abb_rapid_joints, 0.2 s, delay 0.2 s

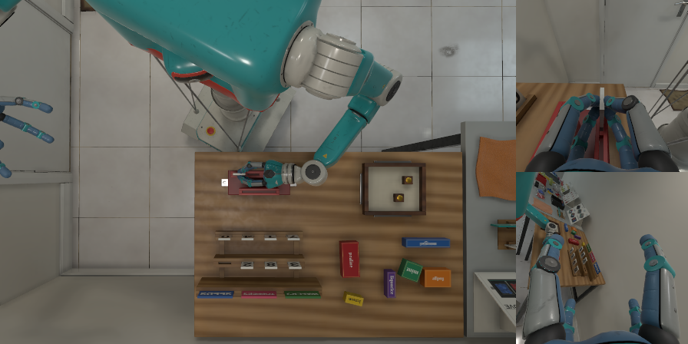R joints 35 47 -5 118 115 -62 64, 406 -145 454, 10 98 -15, 99 -12 -10, 126, tips 0 -73 123, 72 0 123, 0 72 123, -72 0 123. L joints -29 28 -4 118 -83 53 -128, 273 219 88, 47 -83 -29, -51 -52 68, 6, tips 0 10 122, 10 0 123, 0 -10 123, -9 0 123. Torso joints 511. Base. Camera 253 265 1048, -1 -1 -100, -49 87 0
T_ROB_R: MoveAbsJ [34.6,47.4,-4.7,118.1,115.0,-62.3,64.2], vmax, fine, tool0;
T_ROB_R: g_MoveTo 126.1;
T_ROB_R: Set_thumb [0.0,-72.6,123.2];
T_ROB_R: Set_index [72.4,0.0,123.3];
T_ROB_R: Set_middle [0.0,72.4,123.3];
T_ROB_R: Set_ring [-72.4,0.0,123.3];
T_ROB_L: MoveAbsJ [-28.9,28.2,-3.6,117.9,-82.5,53.3,-127.9], vmax, fine, tool0;
T_ROB_L: g_MoveTo 6.2;
T_ROB_L: Set_thumb [0.0,9.7,122.3];
T_ROB_L: Set_index [9.7,0.0,122.6];
T_ROB_L: Set_middle [0.0,-9.9,122.8];
T_ROB_L: Set_ring [-9.5,0.0,122.6];
Set_torso [511.1];
Set_base [0.0,0.0,0.0];

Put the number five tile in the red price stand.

T_ROB_L: MoveAbsJ [-29.0,28.1,-3.6,116.6,-82.2,53.5,-129.3], vmax, fine, tool0;
T_ROB_L: g_MoveTo 0.0;
T_ROB_L: Set_thumb [0.0,0.0,117.1];
T_ROB_L: Set_index [-5.3,1.0,113.7];
T_ROB_L: Set_middle [0.0,5.1,114.6];
T_ROB_L: Set_ring [5.5,1.0,113.6];
Set_base [-0.1,0.0,0.0];
